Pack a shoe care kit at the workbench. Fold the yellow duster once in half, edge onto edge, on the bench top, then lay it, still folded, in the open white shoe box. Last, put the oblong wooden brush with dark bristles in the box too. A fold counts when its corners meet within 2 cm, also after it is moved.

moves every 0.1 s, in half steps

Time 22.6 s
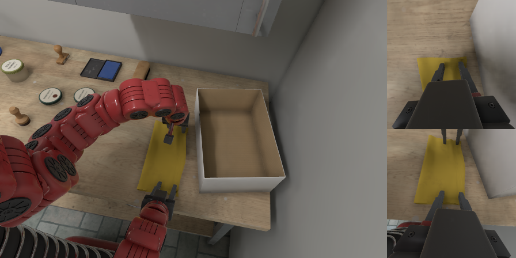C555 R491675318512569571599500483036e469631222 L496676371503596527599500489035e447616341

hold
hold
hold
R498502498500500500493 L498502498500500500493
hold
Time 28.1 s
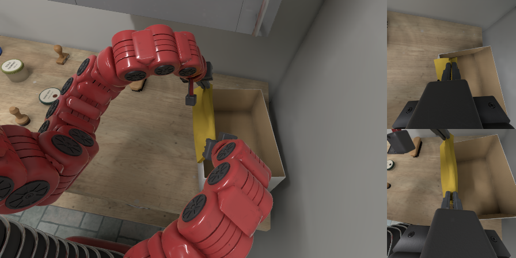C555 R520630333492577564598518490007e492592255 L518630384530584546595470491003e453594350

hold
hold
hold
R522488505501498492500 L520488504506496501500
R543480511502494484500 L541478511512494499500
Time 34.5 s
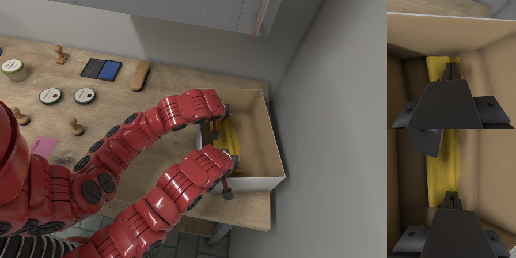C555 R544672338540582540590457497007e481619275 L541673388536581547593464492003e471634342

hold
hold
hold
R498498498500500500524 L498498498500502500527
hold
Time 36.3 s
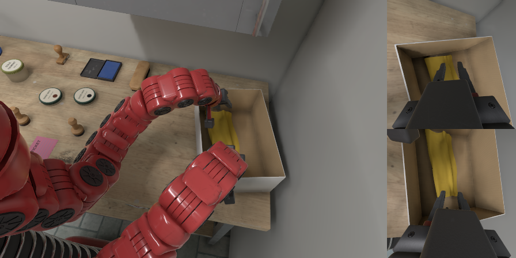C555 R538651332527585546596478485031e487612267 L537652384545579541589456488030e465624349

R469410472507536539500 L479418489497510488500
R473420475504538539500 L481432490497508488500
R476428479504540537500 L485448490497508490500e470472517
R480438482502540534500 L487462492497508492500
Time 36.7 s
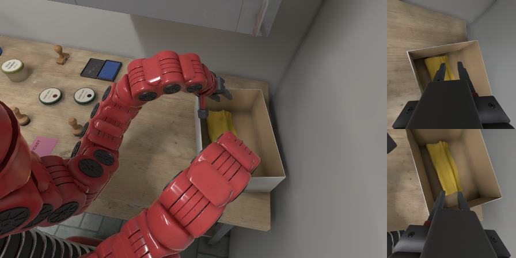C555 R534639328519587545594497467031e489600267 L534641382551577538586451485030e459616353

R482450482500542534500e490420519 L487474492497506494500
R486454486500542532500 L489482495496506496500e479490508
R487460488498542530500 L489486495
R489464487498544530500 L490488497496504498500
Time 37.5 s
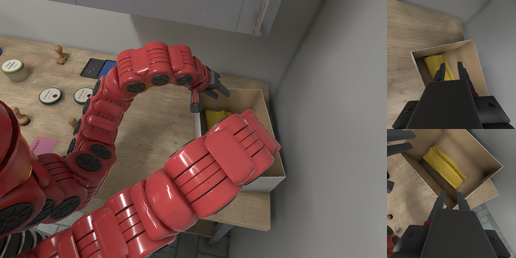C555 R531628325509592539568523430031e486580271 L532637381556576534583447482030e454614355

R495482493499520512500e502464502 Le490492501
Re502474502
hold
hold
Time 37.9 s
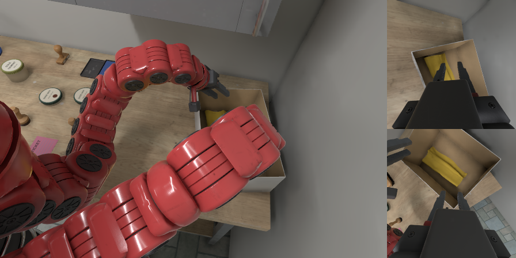C555 R531626324507592537560526424031e486575271 L531637381556576533583447482030e453612355

L496498498500500498500
hold
hold
hold
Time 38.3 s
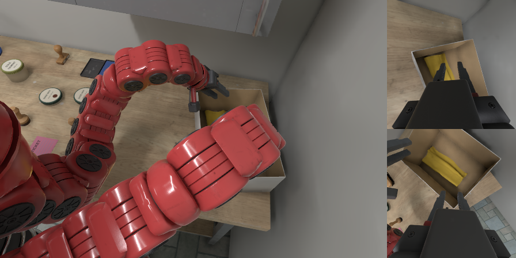C555 R531626324507592537560526424031e486575271 L531637381557576533582446482030e452613355

R505496489500498500500 L494498517506506503500
R515494478500494500500 L491500539513510506500
R525492463500490502500 L486504565523518511500e507518509
R529490455500486502500 L484508581529522513500
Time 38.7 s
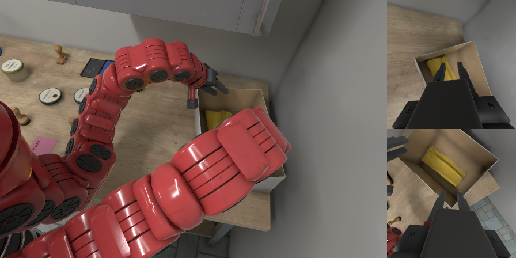C555 R533625322506593537562526426031e488574270 L531637386556575534583449476030e452613356

R530490451500486502500 L484510587532526516500
R526490453500488500500 L484512589534526520500
R519490456500490500500 L482516586531526524500e525516511
R515490459 L483522581529526528500e537516508
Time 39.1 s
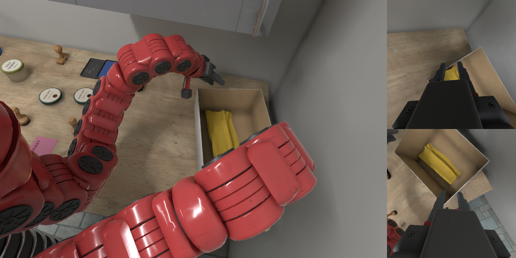C555 R537624315503593538566526430031e493572265 L529639399554575538582462458030e453616357

R510492463500494500500 L483524573527524531500
R510494465 L482526568524524533500
R508494467 L482522564524524535500
R508494469500498500500 L481522562524524537500
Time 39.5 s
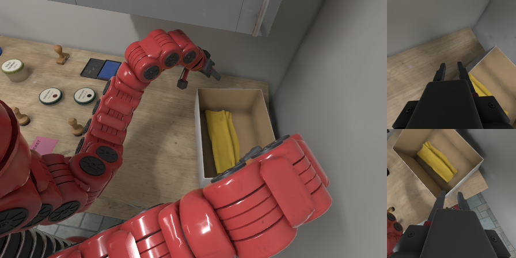C555 R539624310503593538568526431031e495572262 L527643410547578541580481444030e460617359

R505494472 L481518558522522537500
R505496476 L480518552520520537500
R504496480 L483512544518518532500
R502498484 L484508534515514528500
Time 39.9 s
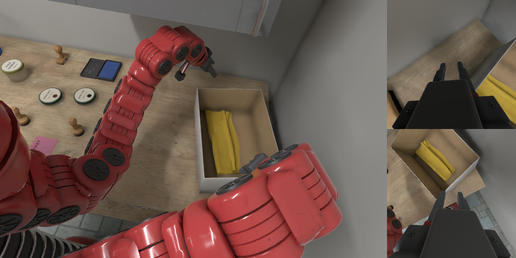C555 R541623307502593538568526432031e496572260 L524647418538582544575501434030e467615358

L489502521510510519500
R499498494
hold
L496498500
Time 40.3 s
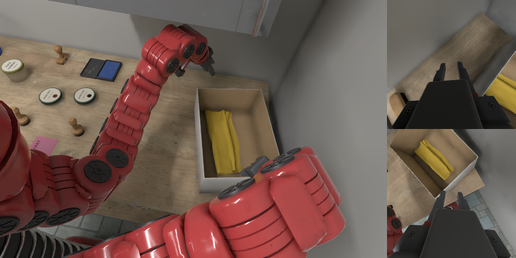C555 R541623305502593538568526432031e496572259 L523647421533583546571510431030e471614358

hold
hold
R498498496 L470504500500494500540
R503500492 L439512501500486500540
R505500491 L399520504498476500540e420528511
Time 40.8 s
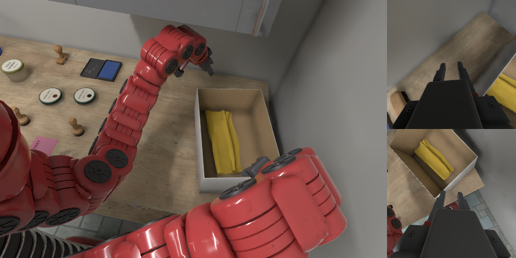C555 R541623305502593538568526432031e496572259 L522648421532583546572510431030e469615358

R505498489 L373524505496470500540e400534512
R506498487 L356524509494464497529e392526512
R506496485 L348528512491460495500
R506498485 L343526516487458494500
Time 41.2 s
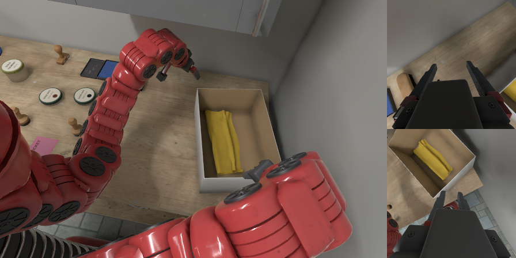C555 R542624304502593537568526432031e497572258 L502652423524583550583509445076e453619360

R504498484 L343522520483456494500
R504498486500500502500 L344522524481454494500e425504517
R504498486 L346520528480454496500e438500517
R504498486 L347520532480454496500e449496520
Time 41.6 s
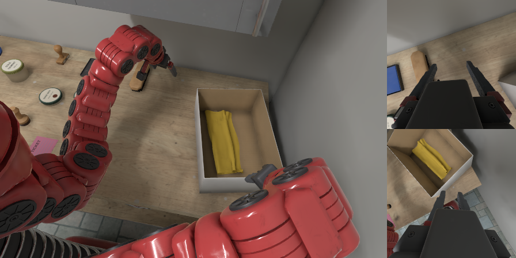C555 R543624302502593537568526432031e499572257 L479656426516587547594502465076e440620361

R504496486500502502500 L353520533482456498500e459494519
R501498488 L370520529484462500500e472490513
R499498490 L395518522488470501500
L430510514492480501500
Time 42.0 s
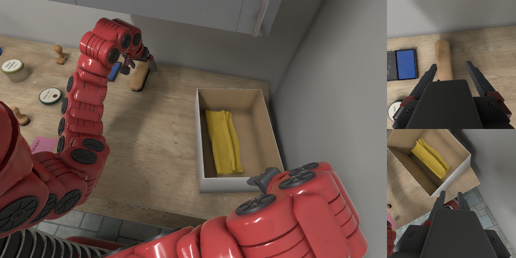C555 R544624300501593537567527431031e499571255 L459659432508591541599499485076e434618364

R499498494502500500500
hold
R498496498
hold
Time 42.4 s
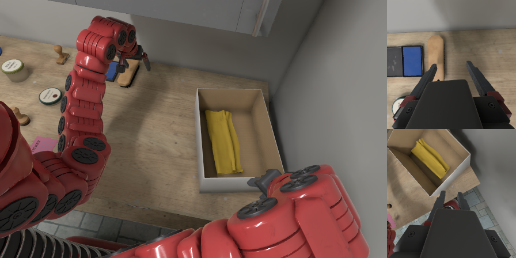C555 R544624300501593538567527431031e499571255 L454660433505592540599499490076e433618364

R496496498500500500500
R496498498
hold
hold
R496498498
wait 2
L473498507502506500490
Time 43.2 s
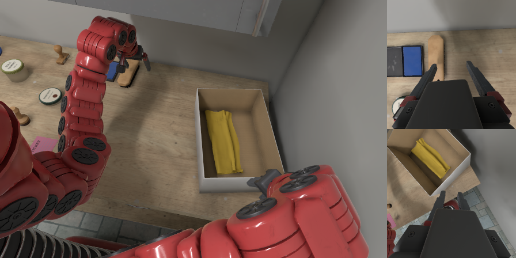C555 R544624300501593538567527431031e499571255 L454660433505592540599499490076e433618364

L448500516504510502500
L429510522504512502500
L429522524504510500500
L445542526
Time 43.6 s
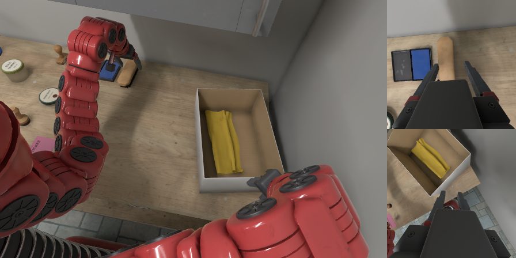C555 R544624300501593538567527431031e499571255 L445662436507591541599500484066e429618364

R496498498 L467556524
L485564524
L495562522
L498544516502500500500
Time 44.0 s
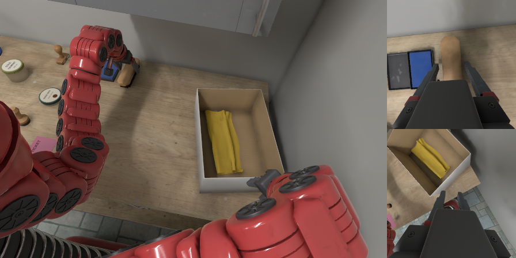C555 R544624300501593538567527431031e499572255 L443670439507591541599500484066e428623365

hold
L500508502
L500500500502500500500
L498498498
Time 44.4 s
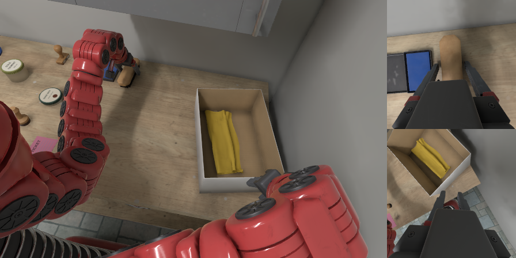C555 R544624300501593538567527431031e499572255 L443674440507591541599500483066e429625365

hold
hold
L498498498500500500493
hold
hold
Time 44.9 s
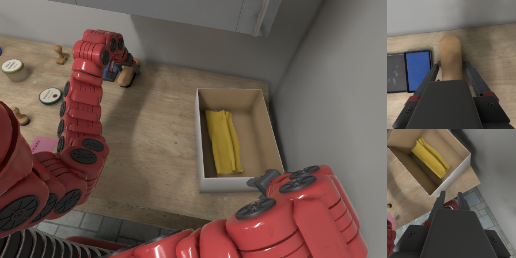C555 R544624300501593538567527431031e499572255 L443674440507591542599500484066e429625365

L498496500500500500493
hold
L498496498500500500493
hold
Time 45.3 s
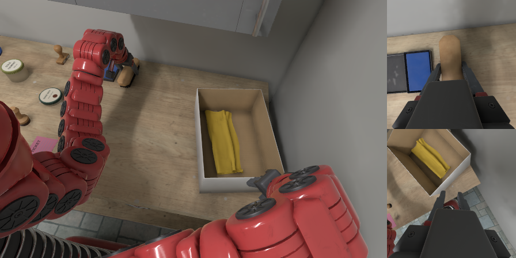C555 R544624300501593538567527431031e499572255 L443674441507591541599500483049e429625365

L498498498500500500493
hold
L498498498500500500493
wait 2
L514476484501498494500
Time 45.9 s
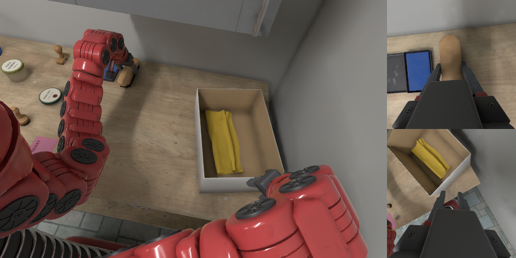C555 R544624300501593538567527431031e499572255 L443674440507591541599500483049e429625365

L534454468499498488500e481490494
L558426450500498480500e467482488
L578408435501498476500
L590402422503500474500
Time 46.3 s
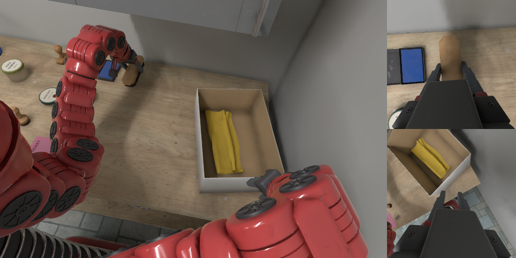C555 R544624300501593538567527431031e499572255 L452664434514589543599492485049e425623363

L597404415507502475500
L599410409509504477500
L601414407511504477500
Re504498500 L606418406511506479500e491468477
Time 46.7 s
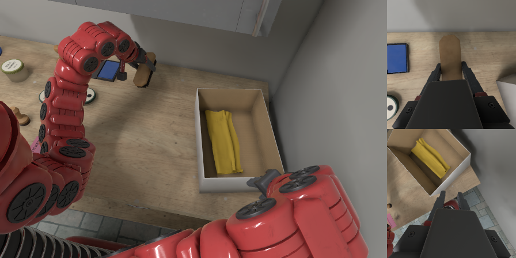C555 R544624300501593538567527431031e499572255 L467651421524585547597481483049e421619359

Re502498502 L608422404511506479500e502466480
Re502498500 L610426402510506481500e508454481
L612430402508506481500
L614434403506506483500e533454494
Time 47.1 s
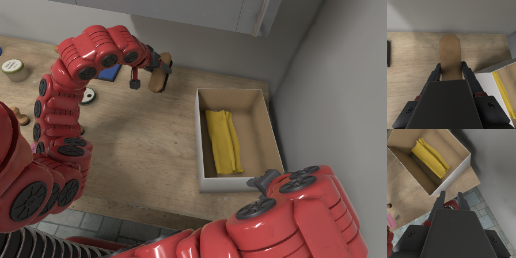C555 R544624300501593538567527431031e499572255 L483640407533579551594474479049e422613357

L616436403502506482500e547450497
L622446404496504481500e562454501
Re502498500 L626458404490504481500e580470503
L632472405484504480500e592484505
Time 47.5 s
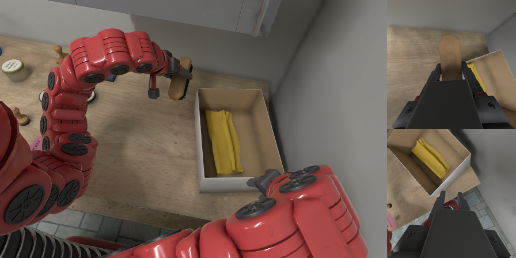C555 R544624300501593538567527431031e499572255 L501633394542576549591465478049e430607356

L634484407482504480500e599494499
L634498409484504484500e604500490
L629516410487504488500
L617546415490502497500
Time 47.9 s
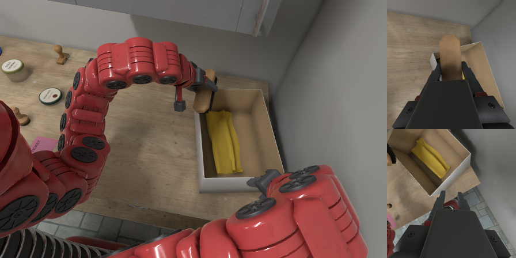C555 R544624300501593538567527431031e499572255 L521633381548577542587456480049e445606355

L604574422493500505500
Re500498500 L587600428493496511500e610568453
Re502500500 L570614436492494517500e605574446
Re502502500 L551624446491492523500e595576447
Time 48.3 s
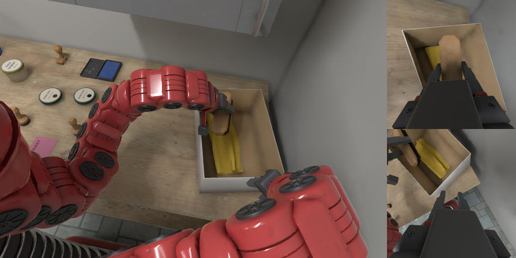C555 R544624300501593538567527431031e499572255 L535648370543581539590460483049e461614349

Re502502500 L533624460493492527500e587576446
Re504498500 L517608474497494528500e570564454
Re502496500 L506590485497498526500e553550462
Re500496500 L499570492499500522500e540532470
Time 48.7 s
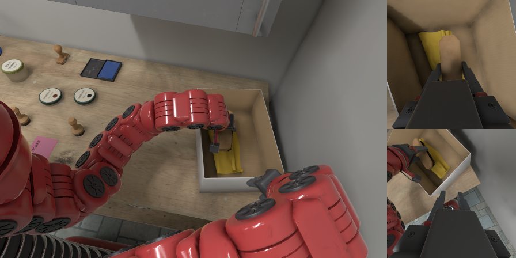C555 R544624300501593538567527431031e499572255 L538663366532587538595471486049e472624342

L495556495500502520500
L494538497
hold
hold
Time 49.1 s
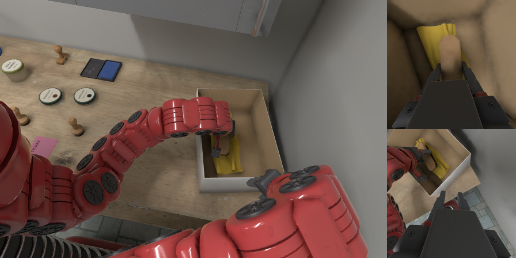C555 R544624300501593538567527431031e499572255 L538671366525589537597479486049e475627339

hold
hold
L498498498
L498498498500500500517
hold
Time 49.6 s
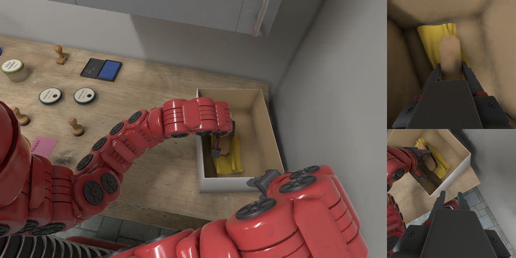C555 R544624300501593538567527431031e499572255 L538671366525589537597479485057e475627339

hold
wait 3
L498494498
L498478496498508496500
L501456492497516492500
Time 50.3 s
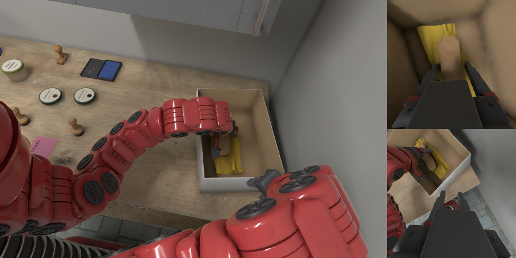C555 R544624300501593538567527431031e499572255 L538671366525589537597479485066e475627339

L499430490494526485500
Re500498500 L497410488493530477500e450460547
Re500498500 L492394483489532471500e429450554
L484382482488530464500e411444556
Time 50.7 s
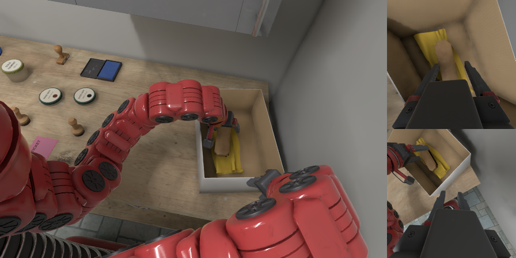C555 R544624300501593538567527431031e499572255 L538658364540587529590468472066e469622345

Re500496500 L473380475486530462500e397444556
Re500496500 L466382468486532462500e395454552
Re502496500 L456398461490538469500e396462542
L453416458495542475500e407472535
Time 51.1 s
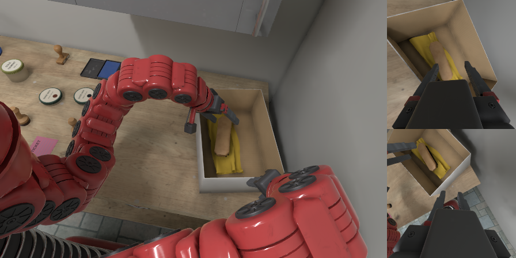C555 R544624300501593538567527431031e499571255 L534642360558580516578451460066e454614353

Re502494500 L455438458502546482500e421482523
Re500496500 L458456461510548487500e434488514
Re500498500 L466466468513548489500e445490510
Re500498500 L471472472517548492500e457496509
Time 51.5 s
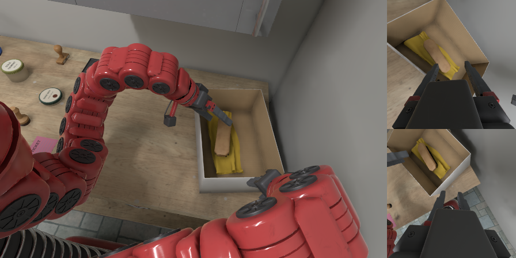C555 R544624300501593538567527431031e499571255 L528635355566575504563448442066e443611356

Re504504500 L473476475521548492500e467500508
L475478477523546493500
Re502502500 L478482479521540492500e473500503
Re500500500 L482486486517532494500e476498501
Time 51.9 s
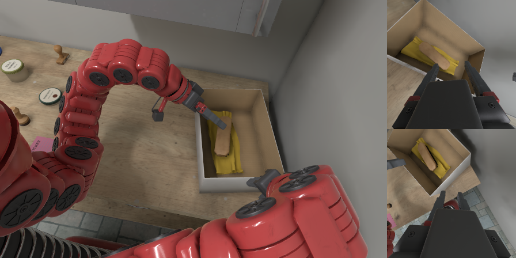C555 R544624300501593538567527431031e499571255 L524632351569573497545454424066e438611357

L487490490
hold
L496494496502504498500
hold
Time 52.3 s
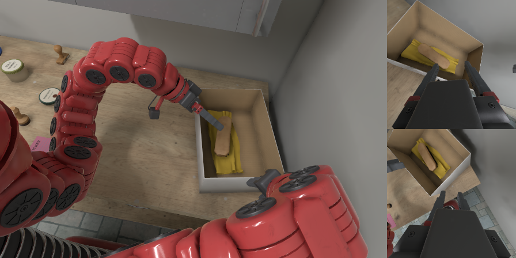C555 R544624300501593538567527431031e499571255 L523632351569572495540456420066e436611357

hold
hold
hold
hold
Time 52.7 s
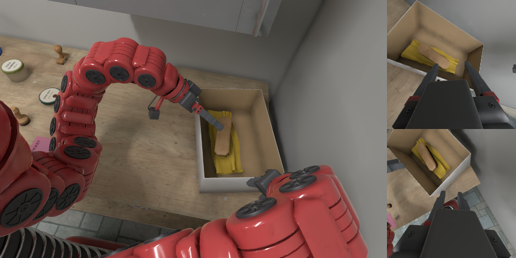C555 R544624300501593538567527431031e499571255 L523632351569572495540456420066e435611357

hold
hold
hold
hold
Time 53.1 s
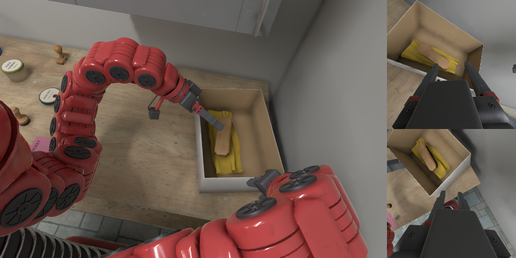C555 R544624300501593538567527431031e499571255 L523632351569572495540456420066e435611357

done
